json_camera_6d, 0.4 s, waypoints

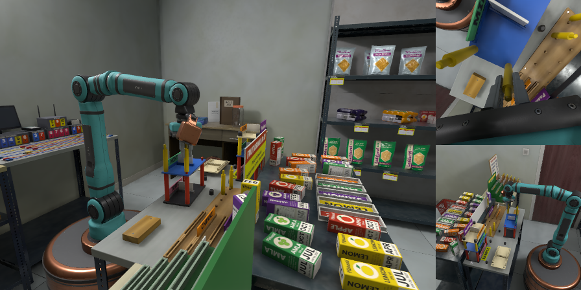R -120 34 897, -1 97 24, 91 -9 40, 17. Base. Camera 458, 1 -97 -24
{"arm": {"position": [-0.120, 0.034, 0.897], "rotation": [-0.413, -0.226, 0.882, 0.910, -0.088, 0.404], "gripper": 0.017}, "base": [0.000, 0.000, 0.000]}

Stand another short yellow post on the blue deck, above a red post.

{"arm": {"position": [-0.121, 0.056, 0.903], "rotation": [-0.413, -0.225, 0.882, 0.911, -0.088, 0.404], "gripper": 0.000}, "base": [0.000, 0.000, 0.000]}
